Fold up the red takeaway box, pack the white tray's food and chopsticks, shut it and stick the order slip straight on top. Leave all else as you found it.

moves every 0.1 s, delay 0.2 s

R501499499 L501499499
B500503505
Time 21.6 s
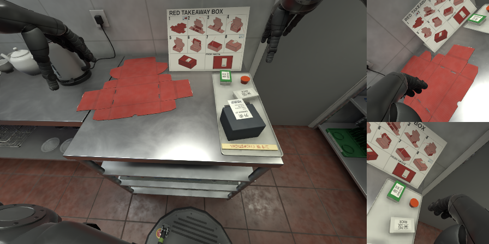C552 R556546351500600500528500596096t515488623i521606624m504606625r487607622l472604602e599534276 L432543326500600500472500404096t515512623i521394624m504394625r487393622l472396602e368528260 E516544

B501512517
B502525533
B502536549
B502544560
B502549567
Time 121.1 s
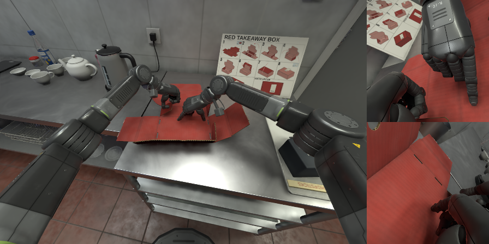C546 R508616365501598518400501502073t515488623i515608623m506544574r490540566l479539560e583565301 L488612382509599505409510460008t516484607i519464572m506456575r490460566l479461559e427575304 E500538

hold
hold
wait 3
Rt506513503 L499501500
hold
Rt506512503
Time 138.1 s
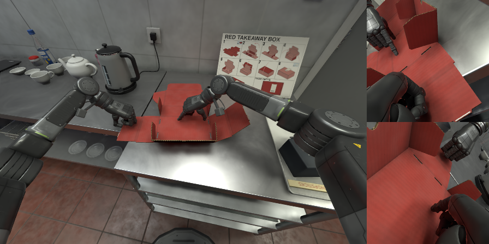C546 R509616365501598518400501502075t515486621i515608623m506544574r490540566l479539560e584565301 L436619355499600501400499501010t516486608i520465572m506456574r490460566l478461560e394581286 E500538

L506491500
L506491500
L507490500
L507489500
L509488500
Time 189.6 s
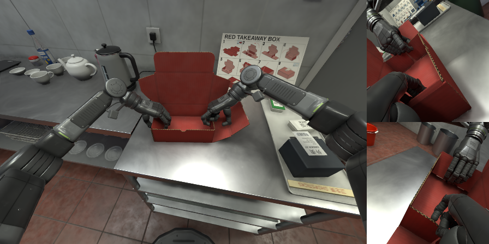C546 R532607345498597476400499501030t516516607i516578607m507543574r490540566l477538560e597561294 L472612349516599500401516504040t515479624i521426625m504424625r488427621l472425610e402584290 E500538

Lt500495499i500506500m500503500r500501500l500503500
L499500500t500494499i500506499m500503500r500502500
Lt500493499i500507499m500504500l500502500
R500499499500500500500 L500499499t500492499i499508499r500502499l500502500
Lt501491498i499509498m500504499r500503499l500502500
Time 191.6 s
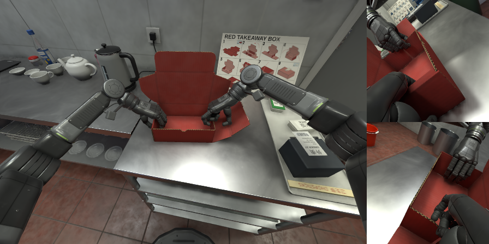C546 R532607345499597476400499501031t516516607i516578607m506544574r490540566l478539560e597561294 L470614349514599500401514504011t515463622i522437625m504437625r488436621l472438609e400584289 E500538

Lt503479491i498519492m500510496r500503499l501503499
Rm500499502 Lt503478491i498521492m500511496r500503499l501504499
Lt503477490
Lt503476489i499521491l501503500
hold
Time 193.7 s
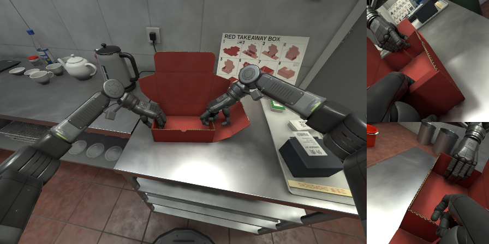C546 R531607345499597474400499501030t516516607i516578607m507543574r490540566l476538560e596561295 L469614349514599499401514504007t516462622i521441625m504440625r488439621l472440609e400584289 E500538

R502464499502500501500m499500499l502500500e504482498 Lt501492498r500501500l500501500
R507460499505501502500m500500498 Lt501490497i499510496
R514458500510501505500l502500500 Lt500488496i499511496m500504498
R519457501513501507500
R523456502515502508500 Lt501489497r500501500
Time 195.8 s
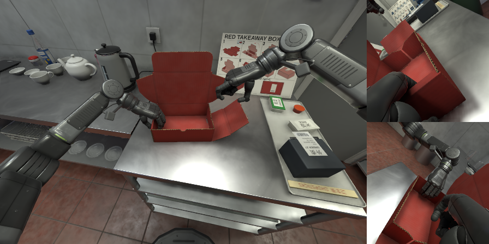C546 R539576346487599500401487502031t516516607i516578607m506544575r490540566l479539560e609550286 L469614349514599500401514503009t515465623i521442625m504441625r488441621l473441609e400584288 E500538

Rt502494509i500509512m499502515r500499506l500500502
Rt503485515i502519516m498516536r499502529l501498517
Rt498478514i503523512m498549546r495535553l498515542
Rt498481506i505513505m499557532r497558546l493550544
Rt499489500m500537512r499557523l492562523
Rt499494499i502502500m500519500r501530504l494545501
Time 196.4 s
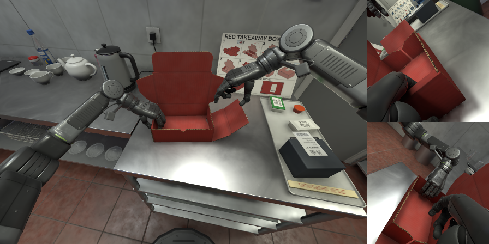C546 R539576346487599499401487502054t518505620i517595623m505552603r490539587l480536572e609550286 L469614349514599500401514503008t516465623i522442625m504441625r488441621l473441609e400584288 E500538

Rm500508499r501515498l499521493
Rm500506500r500508498l500509496
R501499499500500501500t500502500i500498500m500497500r500502499l501499501
R515501500500500505500t500507501i500493501m500490500r500493500l501493503
R534504502500499511500t500512501i500488500m500488500r500488500
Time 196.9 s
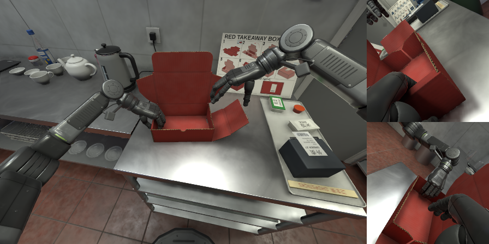C546 R539576346487599499401487502096t515488623i521605624m504606625r488605622l472602604e609550286 L469614349514599500401514503008t516465623i522442625m504441625r488441621l473441609e400584288 E500538

R547506503500498516500t500515501i500493499m500488500r500489500l500494503
R550507503500498517500t500512500i500495498m500494500r500489500l500493503
R547509503500499514500t500506500i500498499m500495500r500495500
R542512502500499509500t500503500i500495500m500496500r500496500l500497501e506509492
R537516502500499505500t500506500i500497500m500498500l500499500e502505497
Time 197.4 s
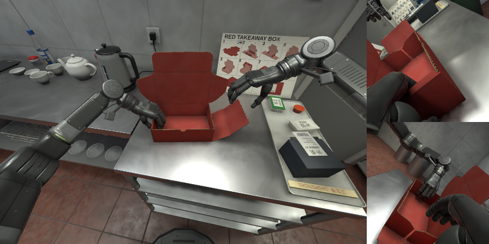C546 R552577347471596499404471500075t515502624i521592626m504591625r488593622l472594607e614557280 L469614349514599500401514503008t515465623i522442625m504441625r488441621l473441609e400584288 E500538

R534519502t500501500m500499500r500499500
R528521502i500498500m500499500r500499500
R523522501
R513524500500500501500
R503526499
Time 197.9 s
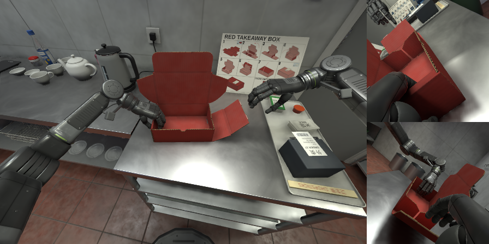C546 R573586349459591499409459499064t515508624i521587625m504587625r488587622l472589609e616561277 L469614349514599500401514503008t515465623i522442625m504441625r488441621l473441609e399584288 E500538

R496527499500500502500
R494527499500500502500
R494527499500500502500
R495527498500500502500e496510502
R496518498
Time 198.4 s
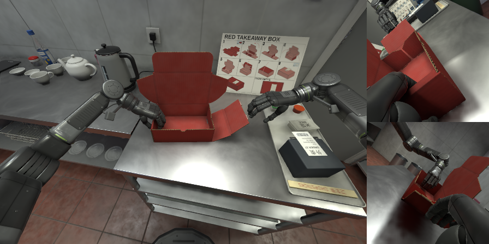C546 R576598349457590499410457499064t515507624i521586625m504587625r488587622l472589609e615567277 L469614349514599500401514503008t515465623i522442625m504441625r488441621l473441609e399584288 E500538

R498508499
hold
hold
hold
hold
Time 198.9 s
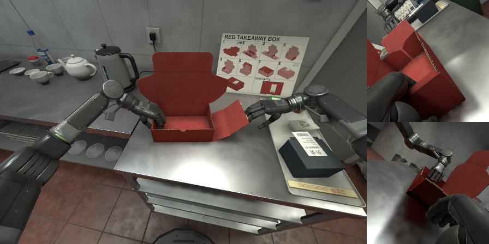C546 R574608349455589499411455499064t515507624i521586625m504587625r488587622l472589609e614570278 L469614349514599500401514503008t515464623i522442625m504441625r488441621l473441609e399584288 E500538

hold
R499497499
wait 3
R491487497500501503500
R482475496500501506500
R475469496500501506500
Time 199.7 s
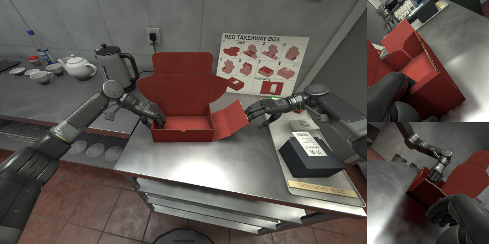C546 R574607349455589499411455499064t515507624i521586625m504587625r488587622l472589609e614570278 L469614349514599500401514503008t515464623i522442625m504441625r488441621l473441609e399584288 E500538

R472471498 L499499499
R468473499
R466476499500500501500
R464480498e497494506
R464483498
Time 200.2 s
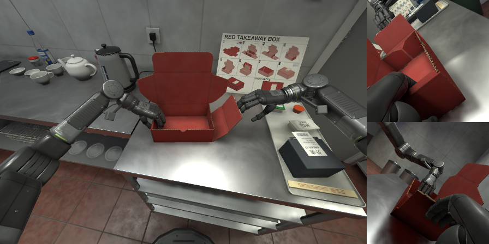C546 R560594348449586499414449500064t515507624i521586625m504586625r488587622l472589609e615569276 L469614349514599500401514503007t515464623i522442625m504441625r488441621l473441609e399584288 E500538

R462487498
R461491499 Li499509497m501503499
R462496499
R466500499e490501510
R470505498e491502508
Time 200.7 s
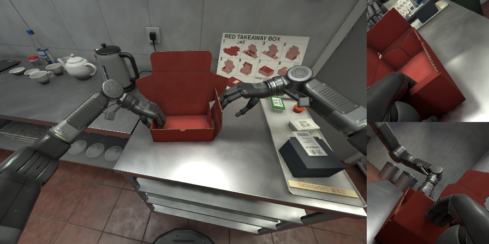C546 R542587348449586499414449500064t515507624i521586625m504586625r488587622l472589609e613567280 L469614349514599500401514503007t515464623i522443625m504442624r488441621l473441609e400584288 E500538

R475508498i500501500e492504507 Lt501492498i499507497m500501499
R478512498i500502500e492507506 Lt501493499i499507498m500501500
R479514499i501503500 Li499506498
R481514499500500499500 Lt501493498
R484514499500500498500i500501500 Lt500495498i500505498
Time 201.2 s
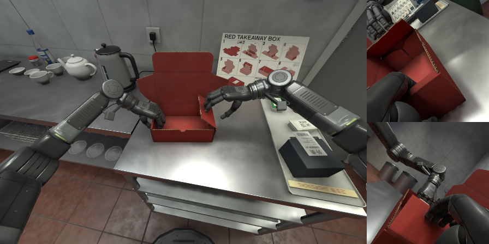C546 R529591348448586499414448500064t515507624i521586625m504586625r488587622l472589609e609568283 L469614349514599500401514503007t515465624i521443625m505442625r488441621l473441609e400584288 E500538

R489509498i500499500m500502501 Lt500497499i500504499m500500499
Rm500502501 Lt500498499i500503499
Rm500502501
Lt500495499
Lt501491498i500505498m500501500
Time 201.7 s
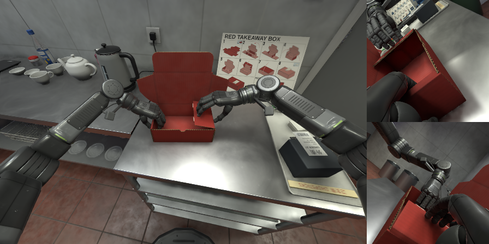C546 R523596348450586499414450500064t515507624i521586625m504586625r488587622l472589609e606571285 L469614349514599500401514503009t515466624i521442625m505441624r488441621l473441609e400584288 E500538

R499502499500500497500t500506500i500494500m500495500r500495500l500494500 Lt501489497i500506498
R498506498500501494500
R498510497500501490500i500495500r500495500l500495500 Lt501492498m500502500
R498513498500501488500t500499500i500495500m500495499r500495500l500495500 Lt501494498m500501500
R498515499500500487500t500499500i500495500m500495499r500495500l500494500 Lt501495498i499505498
R499516499500500487500t500507500i500497500m500499500l500497500 Lt501496499
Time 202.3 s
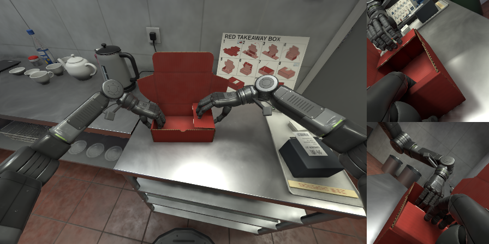C546 R523598348454589499411454501058t515510624i521581625m504585626r488582622l472583609e606569285 L469614349514599500401514503007t515464623i521442625m505442625r488441621l473441609e400584288 E500538

R500516499500500487500t500509500e494490507 Lt500497499i499504499
R500516499501500487500t500509500i500497500m500499500r500498500l500499500e494490507 Lt500495499
R501516499501500489500i500496500m500497500r500497500l500498500e494493506
R502516499500500492500t500505500i500495500m500496500r500496500l500497500 Li500505498
R503514499500499495500t500506499i500494499m500496499r500496500l500497500 Lt501496499
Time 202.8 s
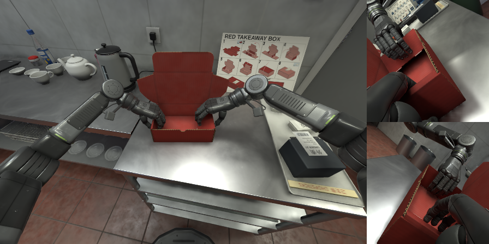C546 R524606347475597499403475501049t515516624i521578625m504582625r488577622l472578609e604565289 L469614349514599500401514503008t515465624i521443625m505442625r488441621l473441609e400584288 E500538

R503510499500500496500t501507499i499494500m500496500r500496500l500496500 Lt501497499i500504498
R503506499t501508499i499494500m500496500r500496500l500496500 Li500504499
R503502499t500507499i500494499m500496500
R503501499t500509498i500492498m500496499l500497500 Lt500495499
R503501499t500509498i500491498m500496499r500497499l500497500
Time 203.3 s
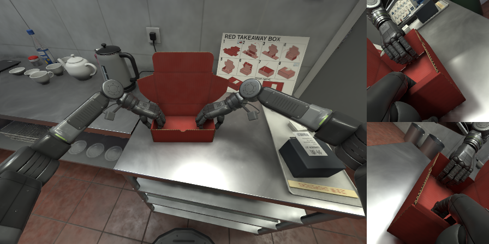C546 R525613347486599499401486501035t515524624i521571625m504575625r488571622l472573609e603565290 L469614349514599500401514503008t515465624i521442625m505442625r488441621l473441609e400584288 E500538

R503500499t501509498i500490498r500496499
R503500499t501509498i500489498m500497500 Lt501497499
R503499499t501510498i500489498m500497500l500498500 Lt501498500i500503499r500499500
R503499499t501511498i499488498m500496500r500496499 Lt500499500m499500500
Rt501512497i499487497m500496499l500498500
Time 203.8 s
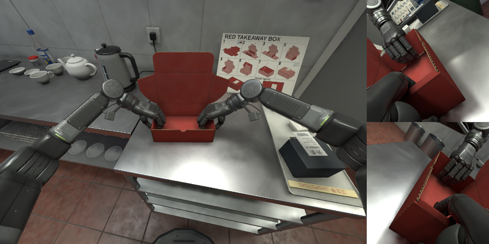C546 R526614347486599499401486501026t515529623i521569625m504570624r488569622l472569609e603565289 L469614349514599500401514503007t515464624i521442625m505442625r488441621l473441609e400584288 E500538

R502499499t501513497i499486496m500495499r500496499l501498500 Lt500500499i500503499
R502499499t501514496i500485495m500495498l501497500 Li500502499r500499500l499500500
R502499499t501515496m500495499r500496499 Lt500501500
Rt501515495i499484495m500494498l500498500 Lt500497500i500503499
R502498499t501516495i499484495r500496499 Lt501492499i499505499m501501500l501500500
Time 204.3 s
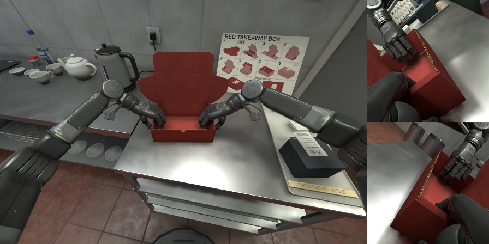C546 R527614347487599499401487501020t515532623i521566625m504567624r487567621l473566609e604565289 L469614349514599500401514503008t515465623i521442625m504441625r488440621l473441609e400584288 E500538

Rt501517494i499484495m500494498 Lt501491497i499506498m501503499l501501500
Lt500494498
R500499500t502519493i499483494m500494498r501496499l500498500 Lt500497499i500505498l499500500
Lt500498500i500504499m500502500l499501500
Rt502520493i500482494m501494498l500498500 Lt500498500
